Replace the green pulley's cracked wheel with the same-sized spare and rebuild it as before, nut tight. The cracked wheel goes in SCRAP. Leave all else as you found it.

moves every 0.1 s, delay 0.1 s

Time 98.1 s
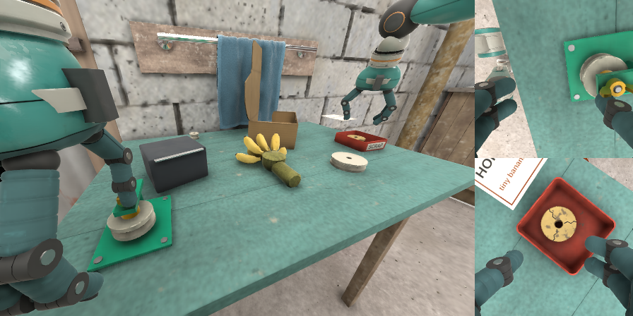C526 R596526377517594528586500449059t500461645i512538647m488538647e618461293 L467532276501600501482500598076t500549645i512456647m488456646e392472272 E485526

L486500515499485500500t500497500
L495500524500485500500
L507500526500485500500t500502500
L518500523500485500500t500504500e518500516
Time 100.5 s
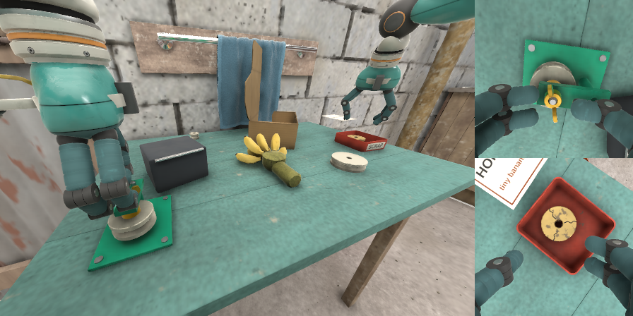C526 R596526377517594528586500449059t500461645i512538647m488538647e618461293 L463534292500600500455500589026t500522630i512480630m488479631e391472270 E485526

L500504500t500494497i500507498m500507498
Lt500499499i500501500m500501500
Lt500500501i500497501m500498501
hold
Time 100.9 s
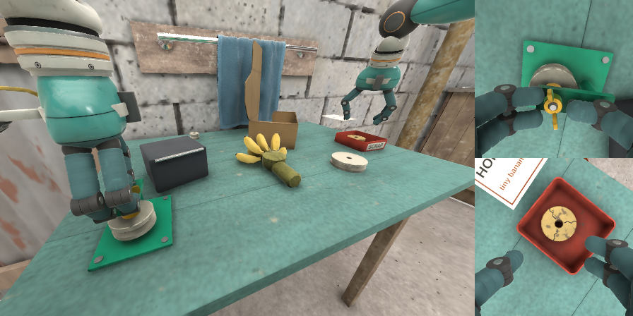C526 R596526377517594528586500449059t500461645i512538647m488538647e618461293 L463536292500600500455500589018t500519627i512484629m488484629e391474270 E485526

Lt500497501i500504501m500504501
Lt500495500i500504500m500505500
Lt500495500i500505500m500505500
Lt500496500i500505500m500505500
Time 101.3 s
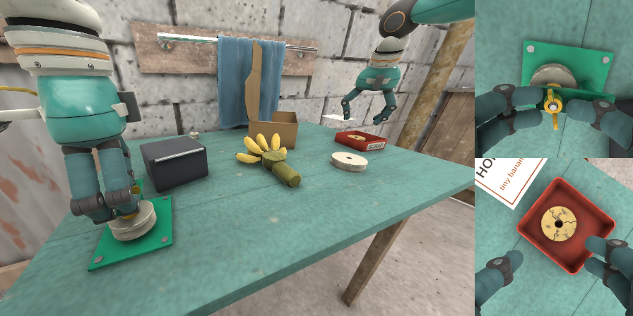C526 R596526377517594528586500449059t500461645i512538647m488538647e618461293 L463536292500600500455500589017t500518629i512484631m488484631e391474270 E485526

Lt500497500i500505500m500505500
Lt500497500i500505500m500505500
Lt500502500i500501500m500505500
Lt500498498i500503498m500503498
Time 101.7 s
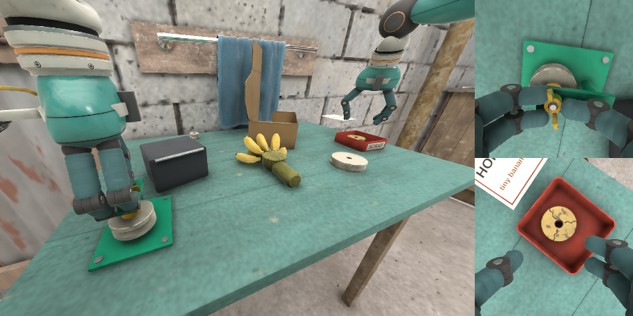C526 R596526377517594528586500449059t500461645i512538647m488538647e618461293 L463536291500600500455500589009t500515629i512489631m488490631e391473270 E485526

Lt500490494i500508495m500508495
Lt500483489i500513492m500512491
Lt500487492i500510494m500510493
Lt500487492i500512494m500512493
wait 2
L500500500500523501500t500486492m500513492
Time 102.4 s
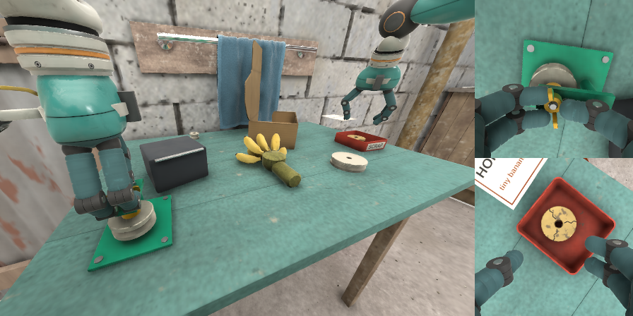C526 R596526377517594528586500449059t500461645i512538647m488538647e618461293 L463536292500600500455500589007t500513629i512489630m488490631e391473270 E485526

L500501500500545501500t500486491i500513493
L499501500500554500500t500485490i500513492m500514491e499492500
L499501500499555500500t500484489i500514491m500515490
L499501500500555501500t500482488i500516490m500516489
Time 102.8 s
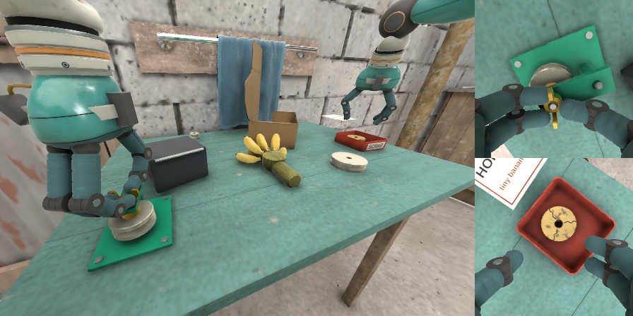C526 R596526377517594528586500449059t500461645i512538647m488538647e618461293 L463536292500600500516500599007t500513629i512489631m488490631e391472271 E485526

L499501500500555501500m500517489
L499501500500555500500
L499501500500554500500
L499501500500547500500e500495500
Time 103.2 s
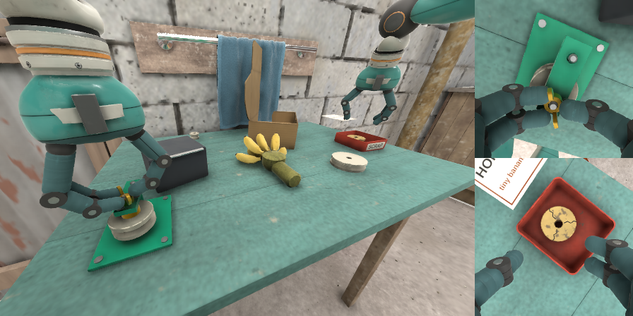C526 R596526377517594528586500449059t500461645i512538647m488538647e618461293 L463536292500600500583500556007t500513629i512489631m488490631e391470271 E485526

L499501500500540501500
L499501500500536501500
L499501501500534500500
L499501501500526500500
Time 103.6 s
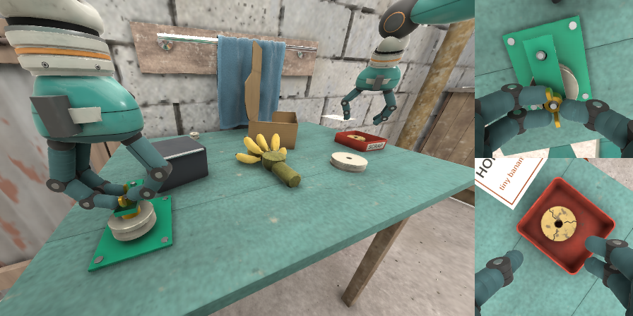C526 R596526377517594528586500449059t500461645i512538647m488538647e618461293 L463536291500600500600500502007t500514629i512488631m488491631e391469271 E485526

L499501501500518500500
L500500500500499500500i500519488m500514489
hold
hold
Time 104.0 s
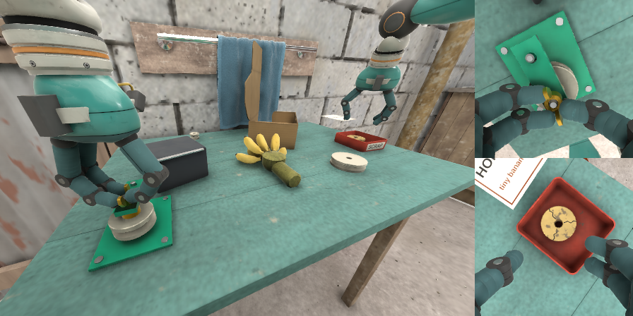C526 R596526377517594528586500449059t500461645i512538647m488538647e618461293 L463536291501600500599499490005t500513629i512487632m488495629e391469271 E485526

Li500520487m500509493
hold
Lt500483489i500519489m500508494
Lt500492495i500509495m500504497
Lt500501500i500500501m500499500
Lt500502500i500498500m500498500
Lt500503500i500497500m500496500
L500501501t500504500i500496499m500495500
Lt500510500i500491499m500484501
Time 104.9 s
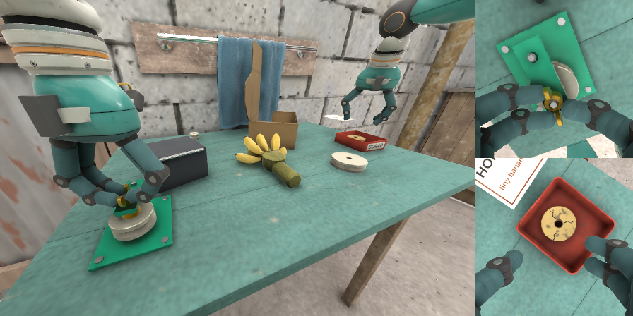C526 R596526377517594528586500449059t500461645i512538647m488538647e618461293 L463536291500600500599500489010t500516629i512484632m488494628e391469271 E485526

Lt500507500i500493499m500481502
Li500496499
Lm500495501
hold
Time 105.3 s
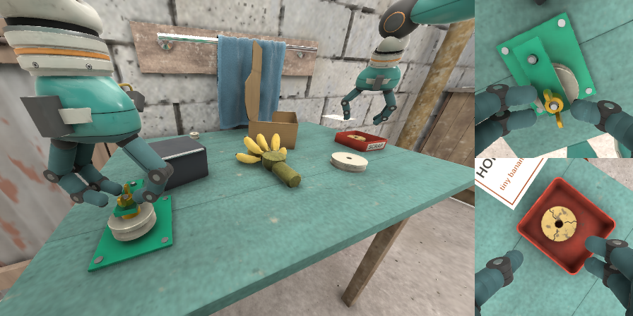C526 R596526377517594528586500449059t500461645i512538647m488538647e618461293 L463536291500600500599500489029t500523629i512478631m488476630e391469271 E485526

hold
hold
Lm500501500
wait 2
L500491500t500502500i500498500m500498500
L500479501t500510501i500490501m500490501
L499464501504500499500t500513507i500482512m500482512
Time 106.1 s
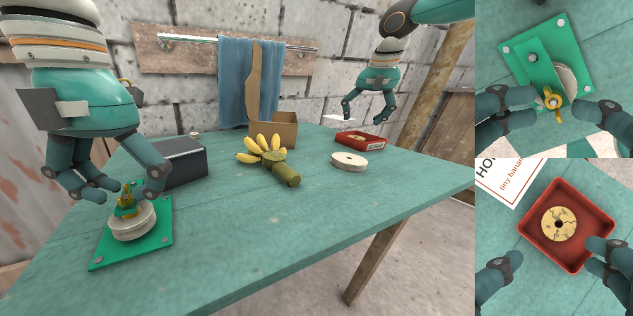C526 R596526377517594528586500449059t500461645i512538647m488538647e618461293 L463533291501600500599499489031t500524629i512477631m488477630e391468271 E485526

L499453500509500498500t500515512i500487511m500487511
L499448499512500498500t500511511m500493508
L500450498513500498500i500495504m500495504e493468489
L500461499511500498500
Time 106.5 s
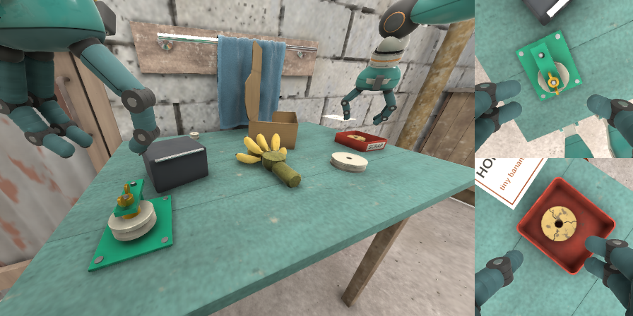C526 R596526377517594528586500449059t500461645i512538647m488538647e618461293 L462513292503599514599499489063t500541641i512462642m488462642e388458268 E485526

L500474500508500498500i500497502
L500488500
L500496500501500500500
hold
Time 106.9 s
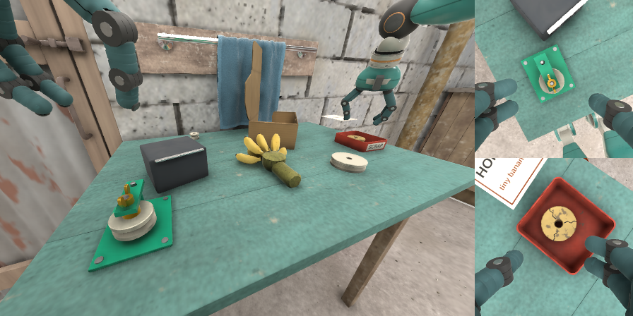C526 R596526377517594528586500449059t500461645i512538647m488538647e618461293 L462504292505597524599498489068t500542643i512458644m488458644e386450265 E485526

Lt500501500
hold
L500500500
hold
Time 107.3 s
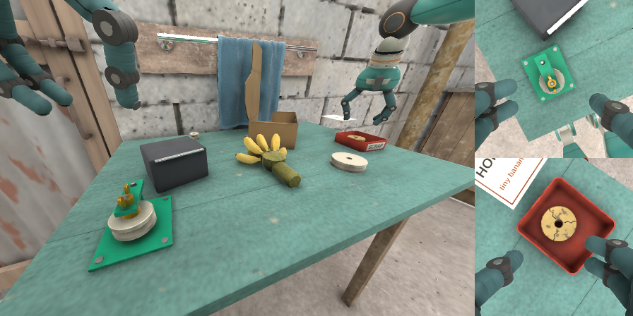C526 R596526377517594528586500449059t500461645i512538647m488538647e618461293 L462504292505597524599498489068t500543643i512458644m488458644e386450265 E485526

hold
hold
hold
hold
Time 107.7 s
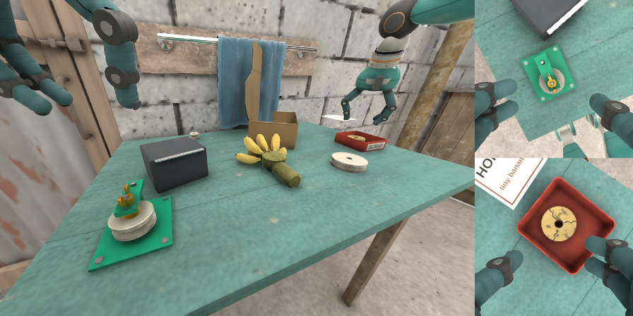C526 R596526377517594528586500449059t500461645i512538647m488538647e618461293 L462504292505597524599498489068t500543643i512458644m488458644e386450265 E485526

done
